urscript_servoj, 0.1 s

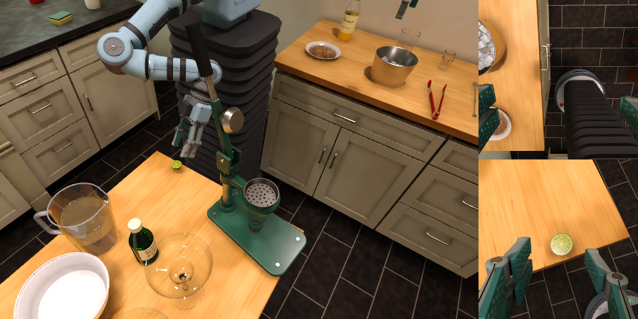R joints -29 66 134 30 -107 146, 189 -471 77, -5 -54 -84, -95 29 -13, 58. L joints 101 0 13 0 -114 0, 551 212 354, 0 0 -100, 0 -100 0, 120. Torso joints 490. Camera 644 -900 702, -34 58 -74, 83 56 5
servoj([-0.5100, 1.1515, 2.3411, 0.5154, -1.8758, 2.5556]) # right
rq_move(132) # right
servoj([1.7669, 0.0003, 0.2232, 0.0000, -1.9926, -0.0003]) # left
rq_move(0) # left
set_torso([0.490])

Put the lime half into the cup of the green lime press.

servoj([-0.4961, 1.1569, 2.3309, 0.5486, -1.8861, 2.5632]) # right
servoj([1.7630, -0.0006, 0.2330, -0.0005, -1.9979, 0.0000]) # left
